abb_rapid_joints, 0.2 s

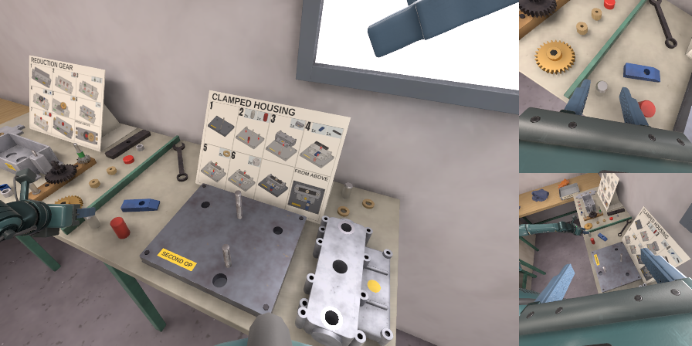R joints 89 48 -29 126 -78 88 24, 347 -108 1398, 47 69 -55, 85 -53 6, 110. L joints 24 76 -47 95 -131 28 35, 516 474 937, 70 2 -71, 2 -100 0, 49. Torso joints 499. Base. Head 2 41. Camera 113 3 1434, 75 2 -66, 3 -100 0
T_ROB_R: MoveAbsJ [89.4,47.7,-28.6,126.0,-77.8,87.7,24.4], vmax, fine, tool0;
T_ROB_R: g_MoveTo 110.0;
T_ROB_L: MoveAbsJ [23.8,76.4,-47.4,94.7,-131.3,28.1,35.3], vmax, fine, tool0;
T_ROB_L: g_MoveTo 48.9;
Set_torso [498.7];
Set_base [0.0,0.0,0.0];
Set_head [1.8,41.3];

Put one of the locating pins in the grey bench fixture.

T_ROB_L: MoveAbsJ [23.4,76.0,-47.8,93.1,-130.7,26.5,34.3], vmax, fine, tool0;
Set_base [-0.1,0.1,0.0];
